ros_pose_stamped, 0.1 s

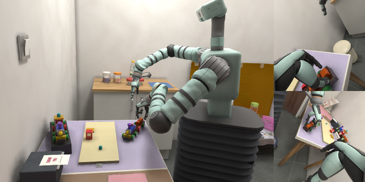R 489 -143 113, 0 -2 -100, 11 99 -2, 61, tips 13 -11 103, 13 89 104, 6 36 62. L 388 63 50, 0 0 -100, -99 11 0, 18, tips 13 -17 104, 13 -59 106, 6 -37 55. Base. Camera 145 1145 517, 24 -93 -27, -96 -26 5
right_pose: {position: {x: 0.4890, y: -0.1428, z: 0.1126}, orientation: {x: -0.055, y: -0.998, z: 0.009, w: 0.000}}
right_gripper: {position: 0.0611}
right_thumb: {thumb_x: 0.0127, thumb_y: -0.0111, thumb_z: 0.1030}
right_index: {index_x: 0.0129, index_y: 0.0890, index_z: 0.1037}
right_middle: {middle_x: 0.0056, middle_y: 0.0362, middle_z: 0.0621}
left_pose: {position: {x: 0.3881, y: 0.0630, z: 0.0502}, orientation: {x: -0.667, y: 0.745, z: 0.000, w: 0.001}}
left_gripper: {position: 0.0181}
left_thumb: {thumb_x: 0.0125, thumb_y: -0.0171, thumb_z: 0.1043}
left_index: {index_x: 0.0129, index_y: -0.0590, index_z: 0.1057}
left_middle: {middle_x: 0.0058, middle_y: -0.0367, middle_z: 0.0553}
base: {forward: 0.0000, left: 0.0000, turn_left: 0.000}

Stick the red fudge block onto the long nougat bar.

right_pose: {position: {x: 0.4889, y: -0.1431, z: 0.1126}, orientation: {x: -0.055, y: -0.998, z: 0.009, w: 0.000}}
right_gripper: {position: 0.0607}
right_thumb: {thumb_x: 0.0126, thumb_y: -0.0112, thumb_z: 0.1033}
right_index: {index_x: 0.0127, index_y: 0.0882, index_z: 0.1039}
right_middle: {middle_x: 0.0056, middle_y: 0.0370, middle_z: 0.0614}
left_pose: {position: {x: 0.3961, y: 0.0733, z: 0.0706}, orientation: {x: -0.681, y: 0.732, z: 0.000, w: 0.000}}
left_gripper: {position: 0.0250}
left_thumb: {thumb_x: 0.0126, thumb_y: -0.0127, thumb_z: 0.1042}
left_index: {index_x: 0.0129, index_y: -0.0641, index_z: 0.1052}
left_middle: {middle_x: 0.0053, middle_y: -0.0362, middle_z: 0.0609}
base: {forward: 0.0001, left: -0.0001, turn_left: 0.000}
